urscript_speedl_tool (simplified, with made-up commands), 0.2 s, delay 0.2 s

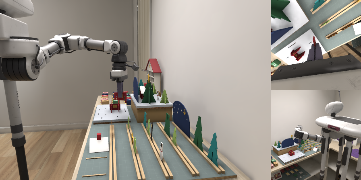R -74 180 888, 0 100 -1, -22 0 -98, 2. Base. Camera 334, 0 17 98, 100 1 0

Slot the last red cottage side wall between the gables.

speedl(in_tool([-0.078, -0.202, -0.001, 0.03, 0.00, -0.61]), a=5)
rq_move(255)
set_base([0.000, 0.000, 0.00])
